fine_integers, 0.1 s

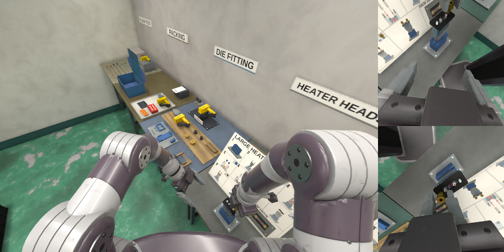R 247 -188 168, 1 2 -100, 99 14 2, 26. L 316 -32 151, -29 -63 -72, -91 42 0, 94. Base. Camera 24 1 828, 73 1 -69, 1 -100 0
24676,-18769,16782,20562,23742,345,2587,31629,-3182,15115,13207,-20544,5327,9400,0,0,0

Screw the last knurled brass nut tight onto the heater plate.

24661,-18701,16814,14422,27833,324,2587,31636,-3185,15109,13209,-20545,5327,9400,-3,15,1
